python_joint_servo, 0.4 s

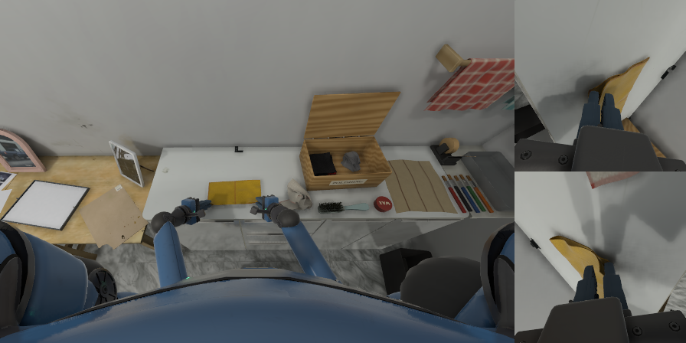R joints -25 -15 103 12 -41 101, 449 -9 27, 60 43 -67, -75 1 -67, 13. L joints 25 -17 105 45 -67 45, 436 220 28, 60 -44 -67, 75 0 66, 7. Torso joints 717. Base. Head 0 58. Camera 99 0 832, 53 0 -85, 0 -100 0
right.servo_j([-0.441, -0.260, 1.799, 0.203, -0.720, 1.755])
right.gripper.move(0.013)
left.servo_j([0.429, -0.297, 1.832, 0.777, -1.178, 0.786])
left.gripper.move(0.007)
torso.move(0.717)
base.move(0.000, 0.000, 0.000)
head.move(0.002, 1.011)

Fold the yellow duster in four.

right.servo_j([-0.434, -0.267, 1.809, 0.215, -0.729, 1.740])
left.servo_j([0.439, -0.299, 1.835, 0.780, -1.185, 0.778])
left.gripper.move(0.013)
